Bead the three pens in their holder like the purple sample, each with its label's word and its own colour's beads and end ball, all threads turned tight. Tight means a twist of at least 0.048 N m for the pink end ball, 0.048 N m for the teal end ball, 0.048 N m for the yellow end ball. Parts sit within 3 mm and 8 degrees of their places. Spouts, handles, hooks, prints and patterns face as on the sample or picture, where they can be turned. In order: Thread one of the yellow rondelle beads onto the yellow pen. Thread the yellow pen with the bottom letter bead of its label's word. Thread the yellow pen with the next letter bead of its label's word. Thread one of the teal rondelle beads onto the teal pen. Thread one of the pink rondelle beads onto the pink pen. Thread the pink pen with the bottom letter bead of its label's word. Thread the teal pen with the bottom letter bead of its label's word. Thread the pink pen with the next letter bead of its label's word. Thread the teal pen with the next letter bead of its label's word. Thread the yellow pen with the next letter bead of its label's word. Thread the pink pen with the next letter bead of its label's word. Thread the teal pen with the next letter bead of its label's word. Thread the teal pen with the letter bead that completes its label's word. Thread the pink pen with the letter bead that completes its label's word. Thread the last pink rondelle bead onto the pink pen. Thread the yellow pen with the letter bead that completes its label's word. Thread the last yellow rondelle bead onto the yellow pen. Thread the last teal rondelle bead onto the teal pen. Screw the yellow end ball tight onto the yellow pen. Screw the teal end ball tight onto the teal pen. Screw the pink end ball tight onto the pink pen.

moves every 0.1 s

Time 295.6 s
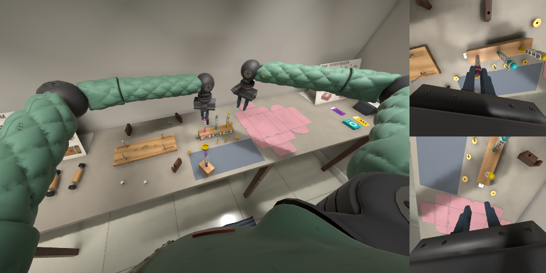C550 R555626410500600500427500568031e659558339 L502636397500600500597500477013e391563338 E483549

L499499499500554500500e507499503
L499499499500555501500
L500498499500555501500
L500499499500555500500e507499503
L499499499500555500500
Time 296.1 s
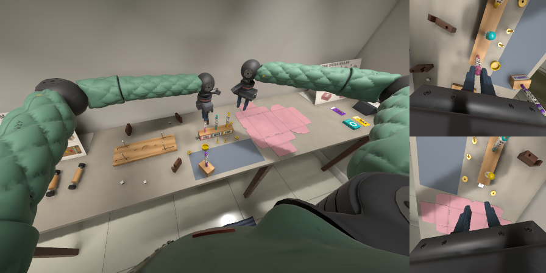C550 R555626410500600500427500568031e659558339 L502635397500600500529500404013e392561338 E483549

L499499498500555500500
L499498498500556500500e505499502
L499498498501554500500
L500498499501555500500
L500499499500555500500e506502502
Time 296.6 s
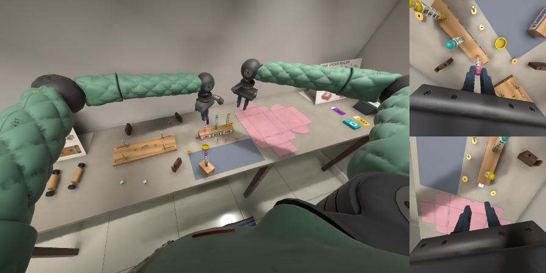C550 R555626410500600500427500568031e659558339 L502635397500600500432500426013e391559338 E483549

L499499499500555500500
L499499499500554500500e505499502
L499499498500554500500
L500498499500554500500
L499498499500555500500e506503502
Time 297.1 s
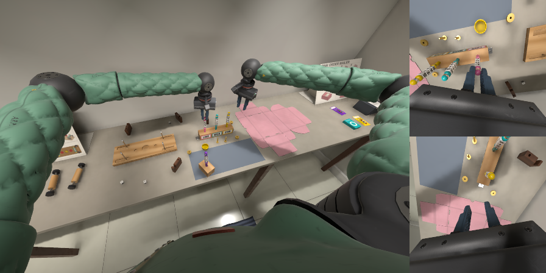C550 R555626410500600500427500568031e659558339 L502635397500600500402500521013e392557338 E483549

L499499498500555500500
L499499498500551500500e505500502
L499499498500531500500
L500498499500512500500
hold
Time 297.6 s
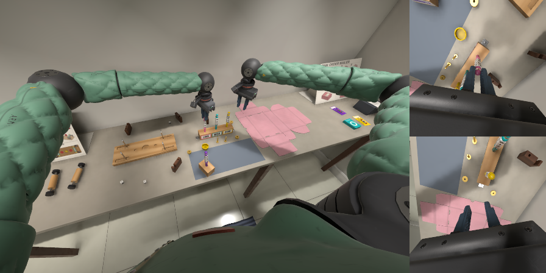C550 R555625410500600500427500568031e659558339 L502635397500600500439500579013e392556338 E483549

hold
L499498499500476500510
L499498499501453500508e505506502
L499499498501446500500
L499499498500445499500e505505502
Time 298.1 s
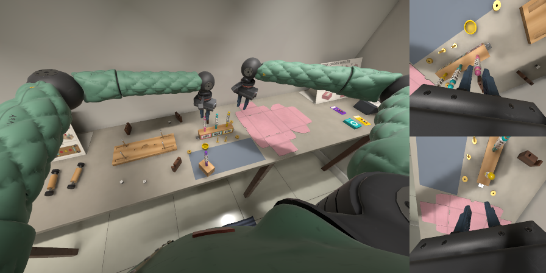C550 R555624410500600500427500568031e659558338 L502634397499600500406499535021e392556338 E483549

L499498499500446499500
L499498499500445500500
L500499498500445500500e506507502
L500499499500446500500
L499499499500446500500
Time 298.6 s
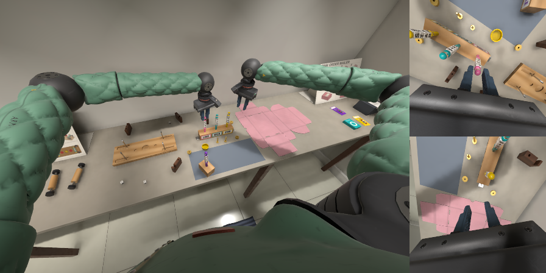C550 R555625410500600500427500568031e659558338 L502635397500600500422500437021e391558338 E483549

L499499498500446500500e506508502
L500497499500446500500
L500498499500445500500e506505502
L499499498500446500500
L499498499501446500500e505504502
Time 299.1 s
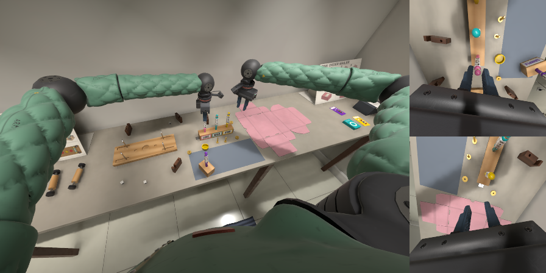C550 R555626410500600500427500568031e659558338 L502635397500600500514500401021e391560338 E483549

L499498499500445500500
L500498498500444500500
L500498498500445500500e506507502
L499499498500446500500
L499499499501446499500e504508501
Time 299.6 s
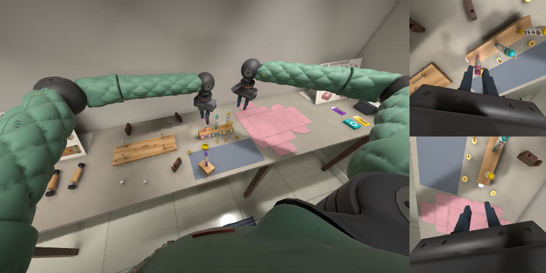C550 R555625410500600500427500568031e659558338 L502635397499600500592500462021e391561338 E483549

L499499499501444499500
L499498499500445500500e506507502
L500499499500446500500
L500498499500446500500e506506502
L500498498500445499500
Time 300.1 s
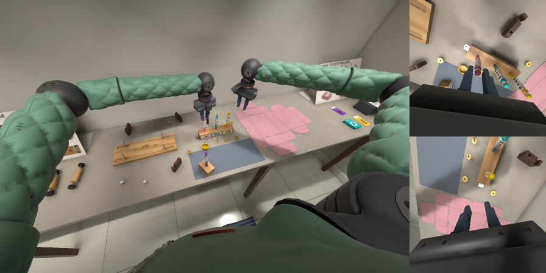C550 R555625410500600500427500568031e659558338 L502635397500600500579500561021e391563338 E483549

L499498498500446500500
L499499498500454500487e505508501
L500499499501490500500
L500498499501529500500
L499499498500547500500e506498503
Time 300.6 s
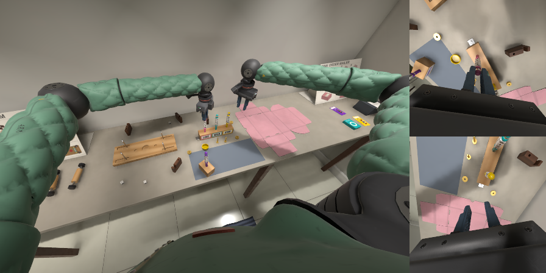C550 R555626410500600500427500568031e659558339 L502635397500600500551500586013e391565337 E483549

L499499499500550500500
L499499499500550500500
L499499499500550500500e505499502
L499499499500550500500
L500499499500550500500
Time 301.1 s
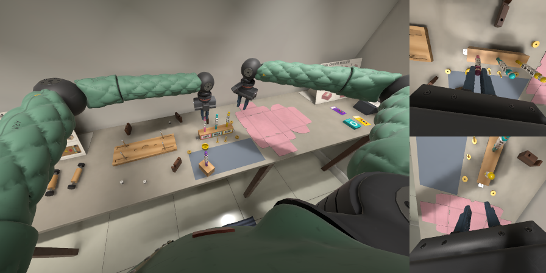C550 R555625410500600500427500568031e659558339 L502635397500600500600500509013e391561338 E483549

L500499498500551500500e507499503
L499499498500550500500
L499499499500551501500
L499499499500550501500e506502502
L499499498500549500500
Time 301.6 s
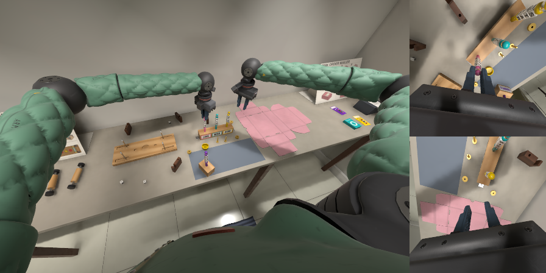C550 R555625410500600500427500568031e659558339 L502635397500600500565500424013e391560338 E483549

L499499498500551500500e505499502
L499499499500550500500
L500499499500549500500
L500499499501549500500e506501502
L499499499501551500500
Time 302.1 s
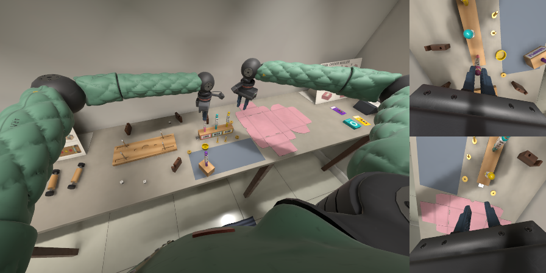C550 R555626410500600500427500568031e659558339 L502635397500600500476500403013e391559338 E483549

L499499499500551500500
L499499498500550500500e505503502
L500498499500551500500
L499499499500547500500e507500503
L499499499500529500500
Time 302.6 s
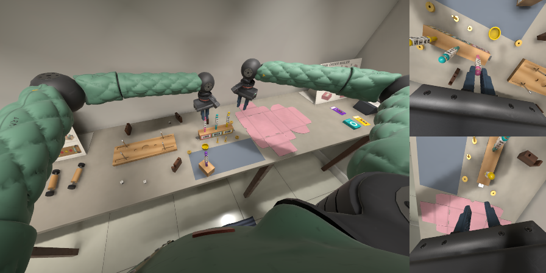C550 R555625410500600500427500568031e659558339 L502635397500600500408500462013e392557338 E483549

hold
L499498498501501500492
hold
L499498499500500500500
hold
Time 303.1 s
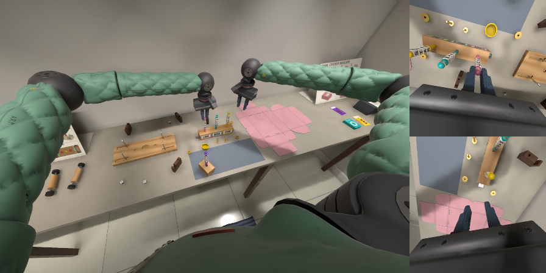C550 R555625410500600500427500568031e659558338 L502635397500600500405500470013e391556338 E483549

hold
hold
L500498498500507500500
L500498498500515500500
L499499499500518500500
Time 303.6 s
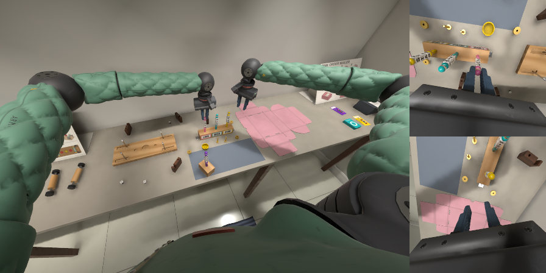C550 R555625410500600500427500568031e659558338 L502635397500600500401500485013e392557338 E483549

L499499499500518500500
L499498498500517500500
L499498498500517500500
L499498499500513500500
L500498499500509500500
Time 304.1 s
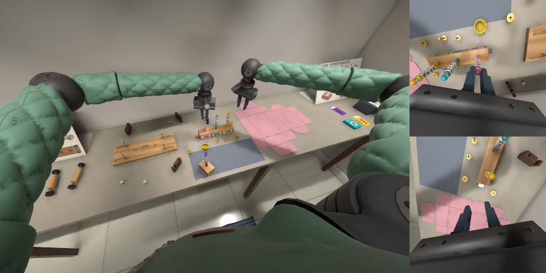C550 R555625410500600500427500568031e659558338 L502635397500600500401500512013e391557338 E483549

L500499499501507500500e508502503
Re495502505 L499498498500497500500
hold
hold
hold
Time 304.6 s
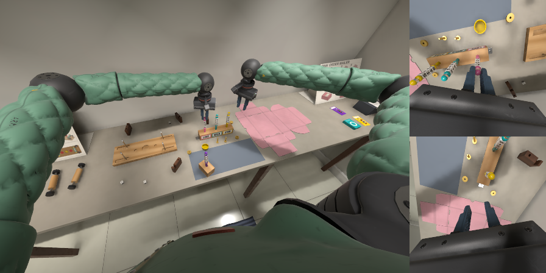C550 R555626410500600500427500568031e659559338 L502635397500600500401500511013e391558338 E483549

hold
L499498499500506500500
L499498499501512500500
L499498499501515500500
L499498498500514500500
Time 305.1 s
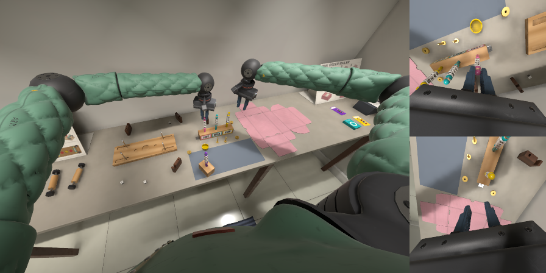C550 R555626410500600500427500568031e659559338 L502635397500600500404500528013e391558338 E483549

L499498498500509500500
hold
hold
L499498499500491500500
L499498499500484500500
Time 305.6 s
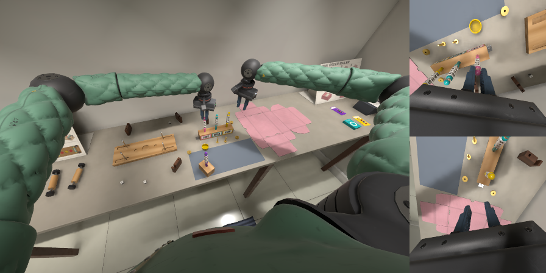C550 R555626410500600500427500568031e659559338 L502635397500600500403500524013e391558338 E483549

L500498499500488500500
L500498498500495500518
hold
hold
hold
L499498499
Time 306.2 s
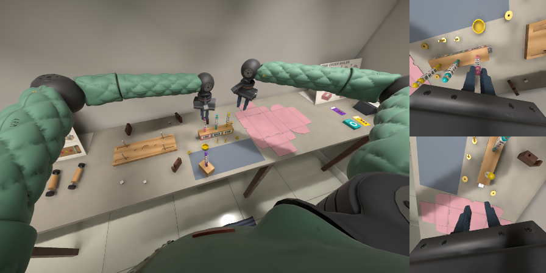C550 R555626410500600500427500568031e659559338 L502635397500600500401500517013e391559338 E483549

hold
hold
hold
L500497499500501500500
L500489499500504500500e505497502
L498479497500507500500e502491501
